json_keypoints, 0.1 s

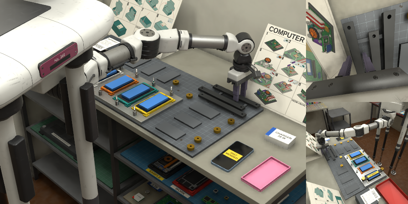R 832 -347 881, 0 0 -100, -96 28 -1, 33. Base. Camera -774 -891 1929, 73 42 -54, 49 -87 -2
{"arm": {"points": [831.2, -346.6, 1001.2, 857.2, -354.5, 881.4, 806.2, -339.6, 881.1]}, "base": [0.0, 0.0, 0.000]}

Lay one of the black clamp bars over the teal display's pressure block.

{"arm": {"points": [830.7, -347.1, 1001.2, 853.3, -354.0, 881.3, 809.0, -341.0, 881.1]}, "base": [0.2, 0.0, 0.000]}
